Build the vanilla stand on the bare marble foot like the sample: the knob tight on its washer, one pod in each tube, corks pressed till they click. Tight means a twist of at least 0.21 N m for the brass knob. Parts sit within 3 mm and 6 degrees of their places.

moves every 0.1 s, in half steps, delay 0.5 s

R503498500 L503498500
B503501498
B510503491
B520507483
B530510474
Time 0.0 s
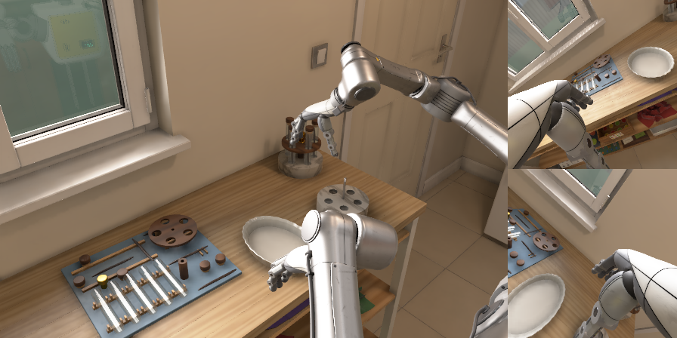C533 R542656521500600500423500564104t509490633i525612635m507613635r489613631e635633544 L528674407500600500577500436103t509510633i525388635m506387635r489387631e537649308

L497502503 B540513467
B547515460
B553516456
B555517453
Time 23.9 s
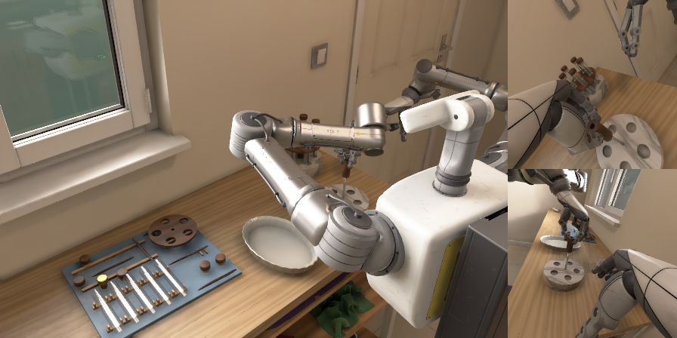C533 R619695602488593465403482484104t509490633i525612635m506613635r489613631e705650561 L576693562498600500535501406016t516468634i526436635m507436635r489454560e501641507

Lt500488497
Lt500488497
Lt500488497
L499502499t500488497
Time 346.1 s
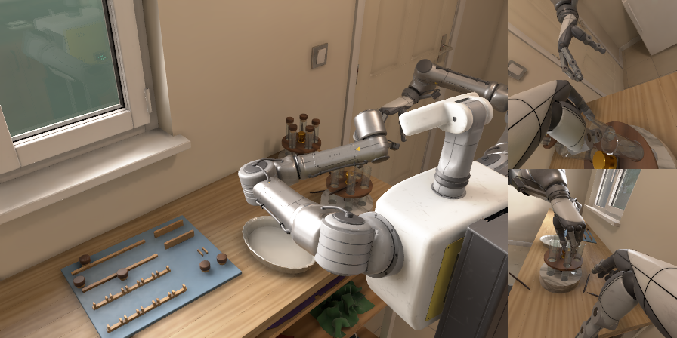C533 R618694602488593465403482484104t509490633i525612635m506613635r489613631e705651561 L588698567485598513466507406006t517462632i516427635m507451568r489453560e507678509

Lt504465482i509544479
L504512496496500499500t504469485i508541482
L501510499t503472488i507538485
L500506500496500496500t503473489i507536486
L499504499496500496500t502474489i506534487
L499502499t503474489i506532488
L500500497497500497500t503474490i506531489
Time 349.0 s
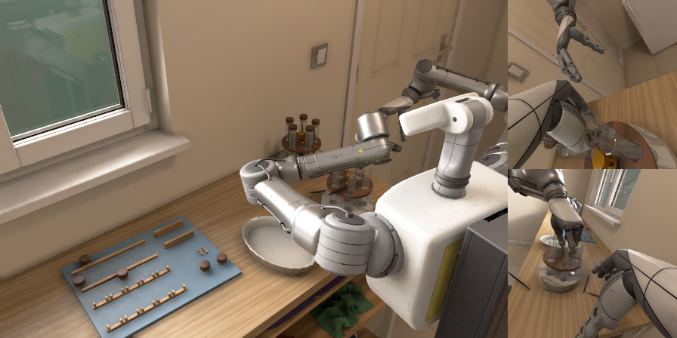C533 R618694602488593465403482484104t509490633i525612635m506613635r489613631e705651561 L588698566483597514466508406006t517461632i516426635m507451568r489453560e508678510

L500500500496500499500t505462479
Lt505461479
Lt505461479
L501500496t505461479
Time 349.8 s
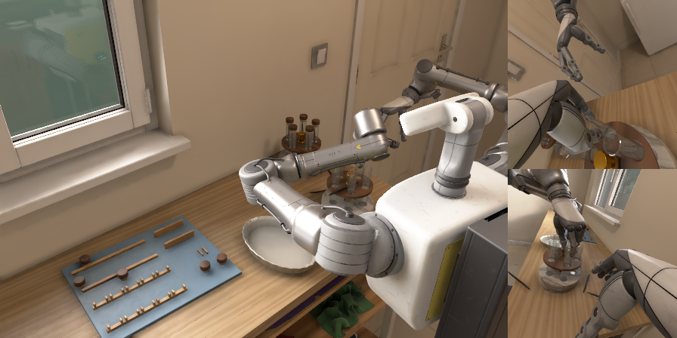C533 R618694602488593465403482484104t509490633i525612635m506613635r489613631e705651561 L588698567486598510466505406006t517462632i516427635m507451568r489453560e507678510

Lt500500499
Li500499500
Lt500500501
Lt499503500i500497500
Lt498511501i500493500m500501505r500502504
Lt498513501i501493500m500501506r500501506
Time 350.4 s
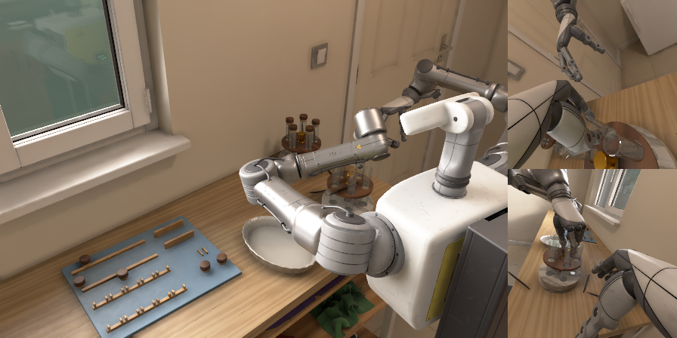C533 R619694602488593465403482484104t509490633i525612635m506613635r489613631e705651561 L588698567486598510466505406010t516464632i515425635m507451568r489453560e507678510

Li501497500m500500506r500501506
Lt499504501i500501500m500500507r500501506
Li500503500m500500506
Li500503500m500501505r500502504
Lm500500502r500501502
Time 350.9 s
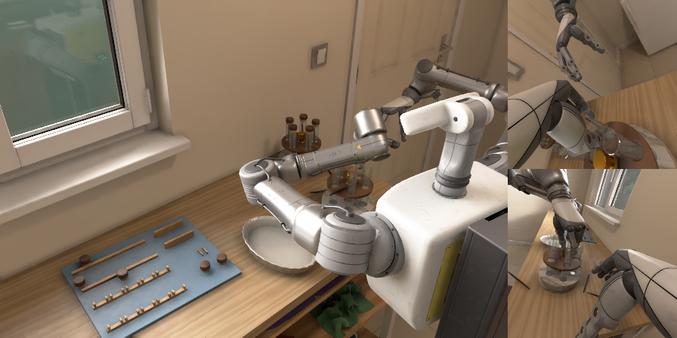C533 R619694602488593465403482484104t509490633i525612635m506613635r489613631e705651561 L588698567486598510466505406019t515471633i515419635m507452570r489454563e507678510

Lm500500501
hold
hold
hold
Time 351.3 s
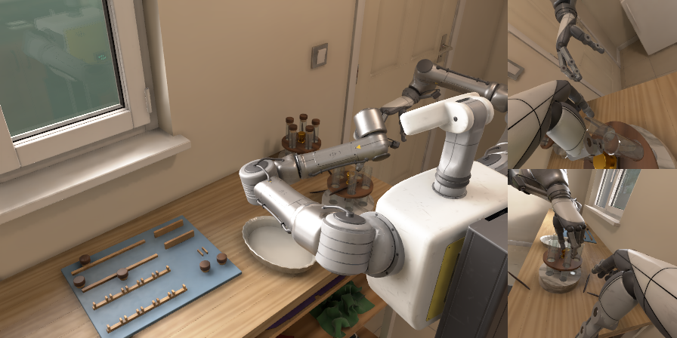C533 R618694602488593465403482484104t509490633i525612635m506613635r489613631e705651561 L588698567486598510466505406025t514478634i516419635m507453578r489456570e507678510

L500488497
L500474497
L500454497
L500442497
L500448497
L499462496
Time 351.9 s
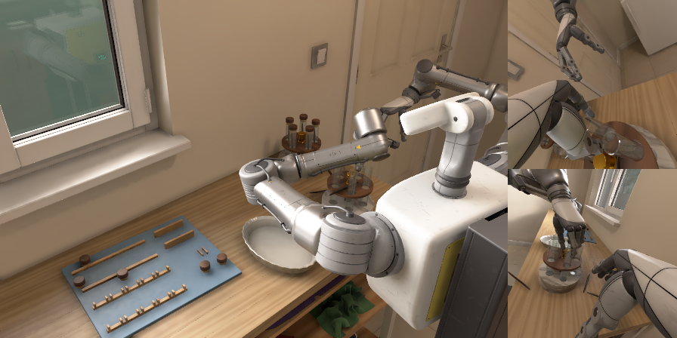C533 R618694602488593465403482484104t509490633i525612635m506613635r489613631e705651561 L588698567486599510466505406024t514477634i516421635m507453580r489457571e507678510

L499480496
hold
hold
hold
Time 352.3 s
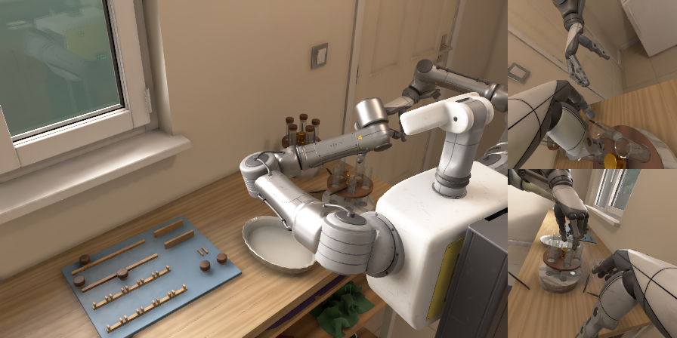C533 R619694602488593465403482484104t509490633i525612635m506613635r489613631e705651561 L588688567486598510466505406024t514477634i516421635m507453580r489457571e508671511

Lt500501500i500499500
Lt499508501i500491502
Lt497519501i500479501
Lt496527499i500474499
Lt496525498i500477497
hold
Li500495499
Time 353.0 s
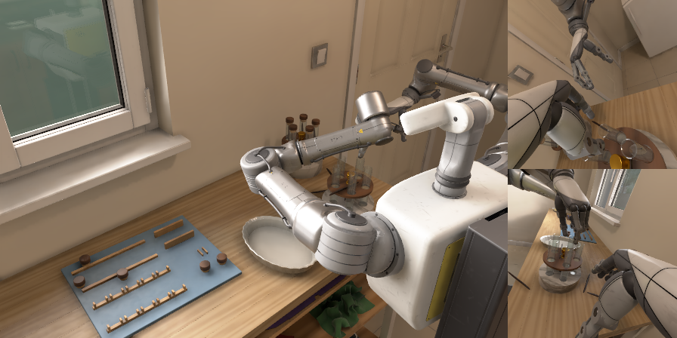C533 R618694602488593465403482484104t509490633i525612635m506613635r489613631e705651561 L588686567486598510466505406028t514479635i516418636m507453580r489457571e508670512

hold
hold
Le490472499
Le473432493
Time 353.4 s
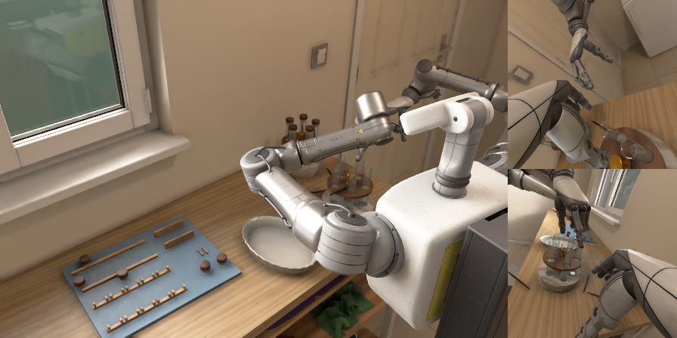C533 R618694602488593465403482484104t509490633i525612635m506613635r489613631e705651561 L588686567486598510466505406069t509506634i516390635m507453580r489457571e508670512

Le469406492
Le476398487
Le484392485
L499498499e490394482
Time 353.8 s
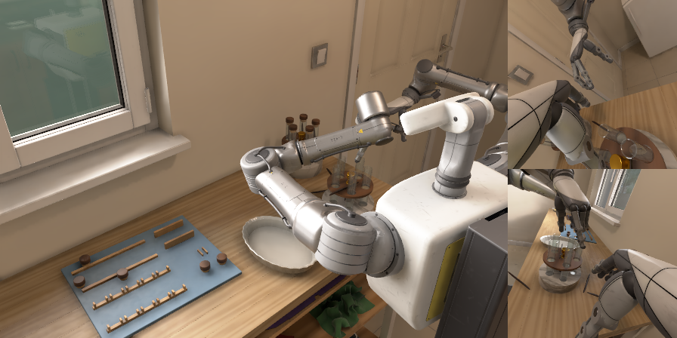C533 R619695602488593465403482484104t509490633i525612635m506613635r489613631e705651561 L589686567486599510466505406073t509510633i516389635m507453580r489457571e507668511

Le498404482
hold
Le501480496
hold
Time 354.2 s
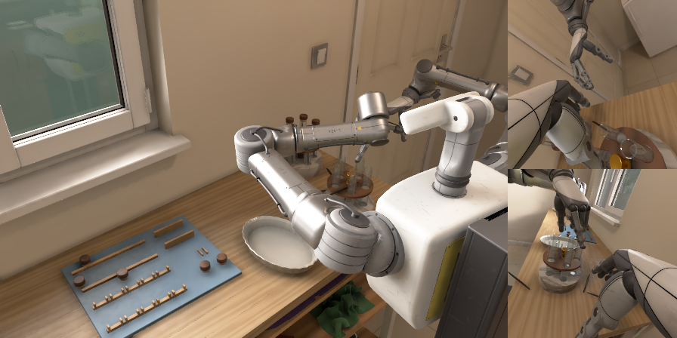C533 R618695602488593465403482484104t509490633i525612635m506613635r489613631e705651561 L588686567485598510466505406073t509510633i516389635m507453580r489457571e502647509

hold
hold
L501486493500504500500t501494501i500503501
L504474487500508500500t501490501i500507501
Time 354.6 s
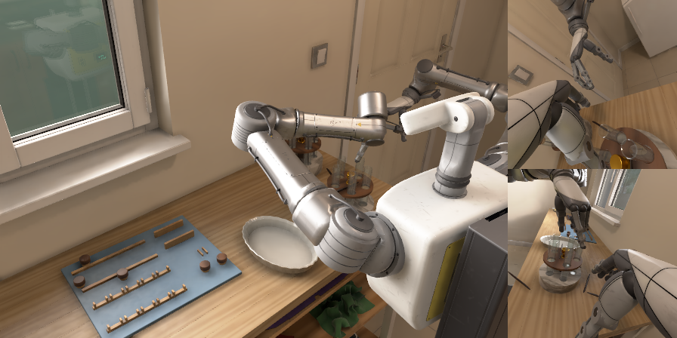C533 R619694602488593465403482484104t509490633i525612635m506613635r489613631e705651561 L588686567486598510466505406073t509510633i516389635m507453580r489457571e502634506

L507472479501518501500t502488501i500510501
L511480469501526501500t502489500i500510500
L514490460501534501500t502490498i500509499
L517498455500538500500t502490494i500510495
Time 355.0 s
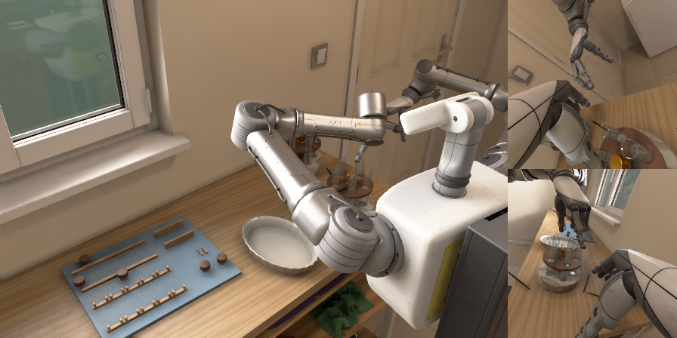C533 R618695602488593465403482484104t509490633i525612635m506613635r489613631e705651561 L589684567486598510464505407069t509507633i516391635m507453580r489457571e502633506

L517504452499542501500t502490491i500510492
L518508450500544503500t503490490i500510490
L518512450500544503500t502490494i500509493
L519514452500544500500t502491497i501509496e486508492
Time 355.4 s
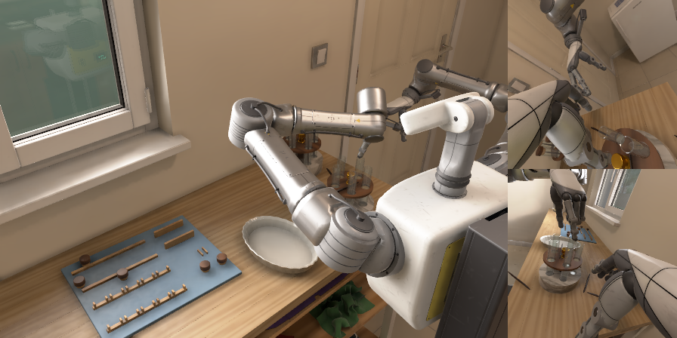C533 R619694602488593465403482484104t509490633i525612635m506613635r489613631e705651561 L591681562487598513450505414050t511494633i516403636m507453580r489457571e499632504

L519514452500544500500t501493499i501510498
L518514450500544503500i501509500
L518514450500544503500i501506500
L519514452499544501500t501497500i501505500
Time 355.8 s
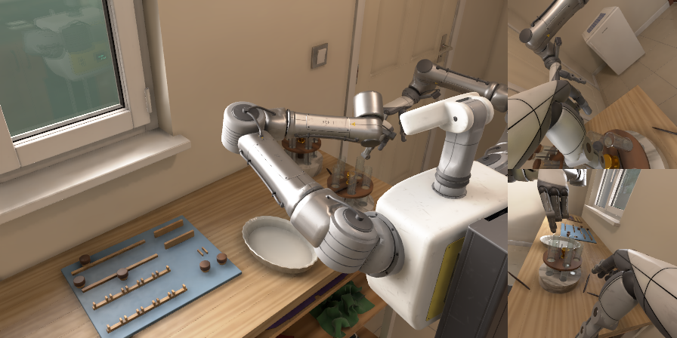C533 R618694602488593465403482484104t509490633i525612635m506613635r489613631e705651561 L595683551490598518423504436027t515479623i516418625m507453580r489457571e495634502

L519514452499544501500t501495501i501505500
L518518450500544503500
L518524450500542503500t501496500
L518534453499542501500t500499499i500502499
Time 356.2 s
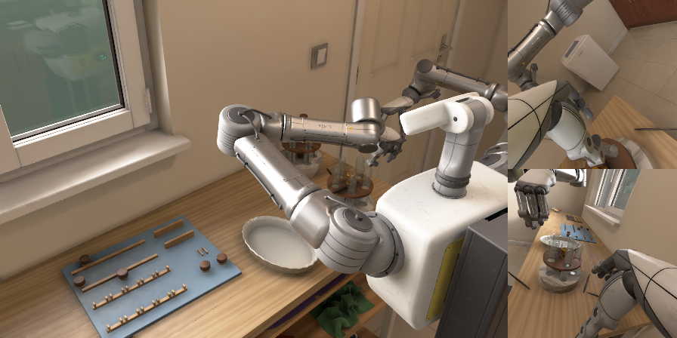C533 R618694602488593465403482484104t509490633i525612635m506613635r489613631e705651561 L599686543494598520409503460017t516474622i518428624m507453580r489457571e493634501

L515546462499536501500t501494498i501507497m500500499r500500499
L511554469500528500500t500499500i499500500m500500501r500500501
L507556476500520500500t500498500i500502500m500500501r499500500
L504556482500514500500t500500501i499497501m500500501r500500501
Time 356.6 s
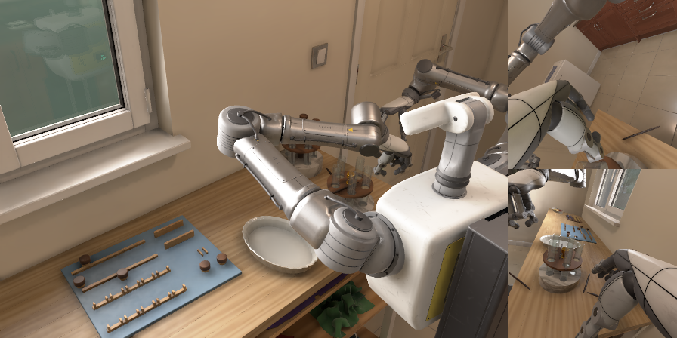C533 R619694602488593465403482484104t509490633i525612635m506613635r489613631e705651561 L603690534499598522401501490010t516469623i519432624m507453580r489457571e493635501

L504554487500508500500
L503552491500504500500
L500552494
L497550497
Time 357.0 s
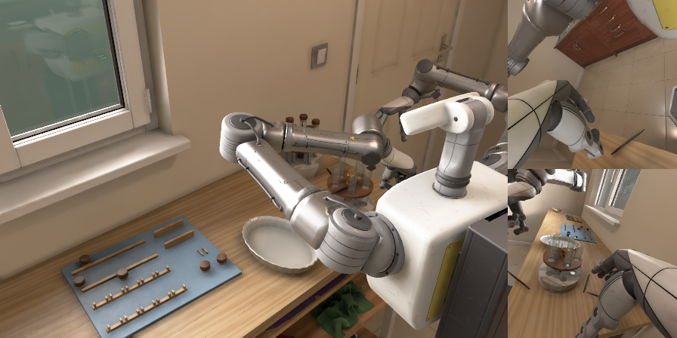C533 R618695602488593465403482484104t509490633i525612635m506613635r489613631e705651561 L606701527503598521401500511006t517466622i518435623m507453580r489457571e494642503

L499550499
L500548497
L500548497
L500546497
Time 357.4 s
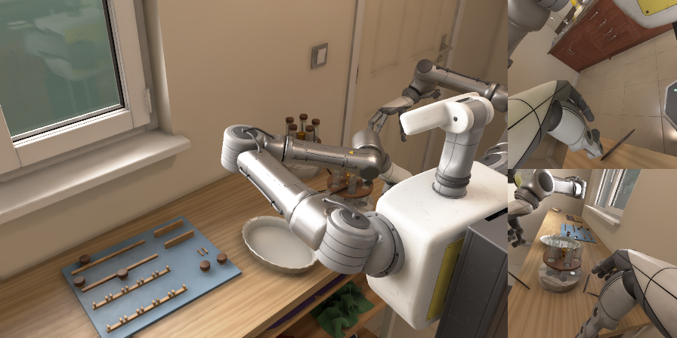C533 R619694602488593465403482484104t509490633i525612635m506613635r489613631e705651561 L607714526504598521401500515006t517466622i518433623m507453580r489457572e495652505

L499542496
L499536496
L500528497
L500518497
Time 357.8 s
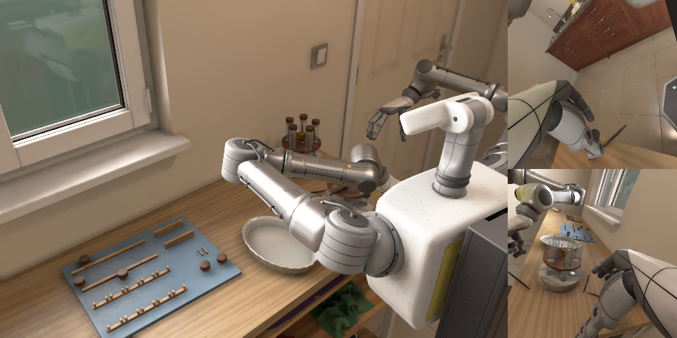C533 R618694602488593465403482484104t509490633i525612635m506613635r489613631e705651561 L607723526504598521401500515006t517466622i518433623m507453580r489457572e495661505

L500510497
hold
hold
hold
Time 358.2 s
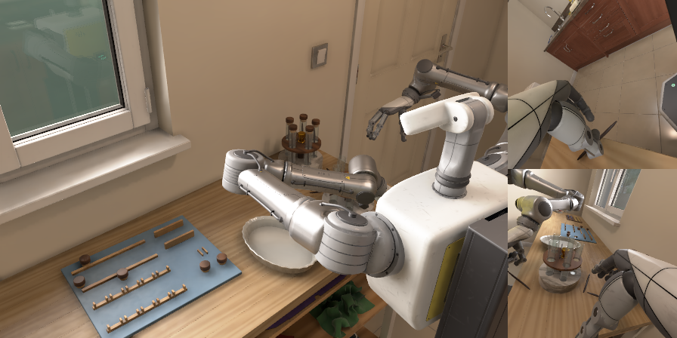C533 R618694602488593465403482484104t509490633i525612635m506613635r489613631e705651561 L607730526504598521401500515006t517466622i518433623m507453580r489457572e495668505

L499502496
L500508494
L500518494500498500500
L500524494
L499526496
L500524497
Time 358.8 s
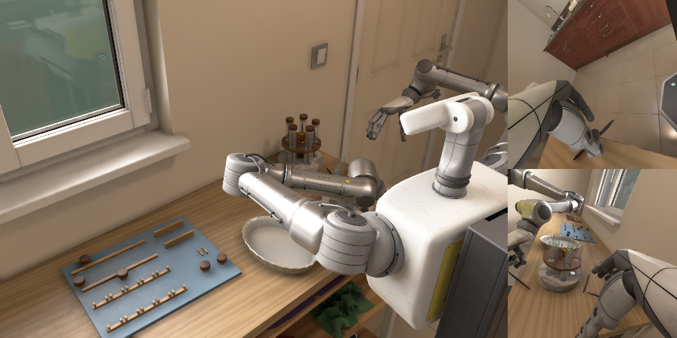C533 R619694602488593465403482484104t509490633i525612635m506613635r489613631e705651561 L607732526504598521401500515006t517466622i518433623m507453580r489457572e495669505

L500520497
L500512497
L500504497
hold
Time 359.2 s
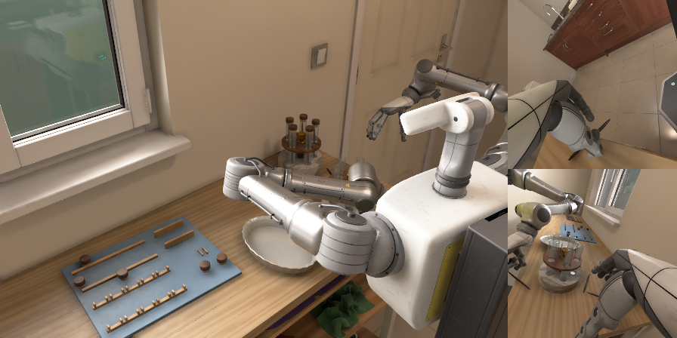C533 R618695602488593465403482484104t509490633i525612635m506613635r489613631e705651561 L607737526503598521401500514006t517466622i518433623m507453580r489457572e495674504

hold
Lt500498500i500501500
Lt501495500i501504500
hold
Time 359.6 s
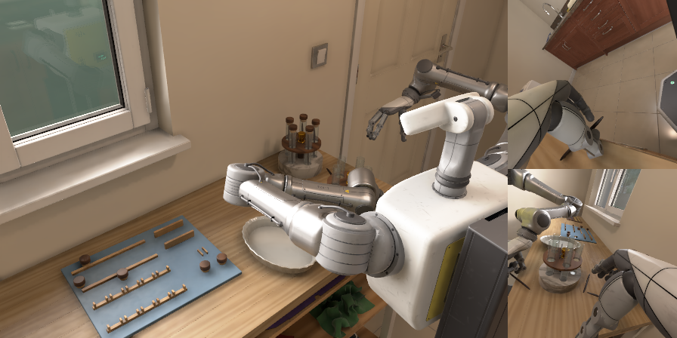C533 R618694602488593465403482484104t509490633i525612635m506613635r489613631e705651561 L607740526503598521401500514006t517466622i518433623m507453580r489457572e496676503

Lt501495500i501504500
Lt501495500i500504500
Lt501495500i500504500
Lt501495500i500505500
Lt500499499i500501499
Lt500497498i500504498m500500498r500500498
